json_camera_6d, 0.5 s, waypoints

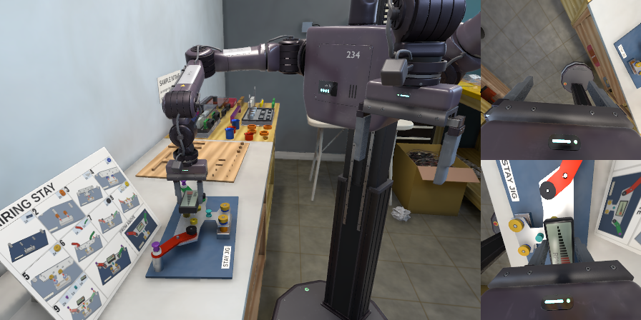R -150 117 934, 2 92 39, -100 1 2, 51. L 241 4 481, 2 92 39, -67 -28 69, 110. Base. Camera 1441, -2 -92 -39
{"right": {"position": [-0.150, 0.117, 0.934], "rotation": [-0.014, 0.387, -0.922, -1.000, 0.014, 0.021], "gripper": 0.051}, "left": {"position": [0.241, 0.004, 0.481], "rotation": [-0.740, 0.272, -0.615, -0.672, -0.277, 0.687], "gripper": 0.110}, "base": [0.000, 0.000, 0.000]}

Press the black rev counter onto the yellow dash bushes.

{"right": {"position": [-0.150, 0.119, 0.932], "rotation": [-0.022, 0.385, -0.923, -1.000, 0.005, 0.026], "gripper": 0.041}, "left": {"position": [0.241, 0.003, 0.482], "rotation": [-0.740, 0.273, -0.615, -0.673, -0.276, 0.687], "gripper": 0.110}, "base": [0.000, 0.000, 0.000]}
